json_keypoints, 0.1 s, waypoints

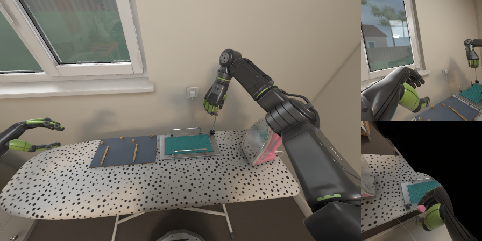R 577 -231 1040, 20 -24 -95, -63 71 -31, 27, tips 15 26 124, 21 68 126, 4 68 125, -13 68 122, -28 71 109. L 426 373 1096, 37 -68 -63, -78 14 -60, 36, tips 15 -22 124, 21 -73 126, 4 -72 125, -13 -73 121, -28 -75 109. Base. Head -6 43. Camera 105 -6 1432, 73 -7 -68, -10 -100 0
{"right": {"points": [552.6, -202.4, 1154.3, 591.8, -247.8, 1047.8, 562.0, -214.4, 1033.0], "thumb": [15.0, 25.9, 124.3], "index": [21.0, 68.4, 125.7], "middle": [3.7, 67.7, 125.4], "ring": [-12.6, 68.4, 121.5], "little": [-28.0, 70.6, 109.5]}, "left": {"points": [382.0, 454.5, 1172.1, 404.6, 376.7, 1079.3, 448.3, 369.1, 1113.0], "thumb": [14.9, -21.6, 124.1], "index": [20.7, -72.5, 125.6], "middle": [3.8, -72.2, 125.3], "ring": [-12.8, -73.1, 121.1], "little": [-27.7, -74.7, 108.8]}, "base": [0.0, 0.0, 0.000], "head": [-0.098, 0.750]}

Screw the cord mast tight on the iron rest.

{"right": {"points": [541.0, -230.3, 1154.9, 599.8, -232.3, 1047.7, 554.7, -231.3, 1033.4], "thumb": [15.1, 25.3, 124.9], "index": [20.7, 68.4, 125.5], "middle": [3.7, 67.8, 125.4], "ring": [-12.6, 68.0, 121.6], "little": [-28.0, 70.7, 109.4]}, "left": {"points": [382.1, 454.5, 1171.9, 404.8, 376.7, 1079.2, 448.3, 369.2, 1112.6], "thumb": [15.0, -21.5, 124.1], "index": [20.6, -71.9, 124.8], "middle": [3.8, -72.3, 125.3], "little": [-27.8, -74.8, 108.8]}, "base": [-0.1, -0.1, 0.000], "head": [-0.100, 0.750]}
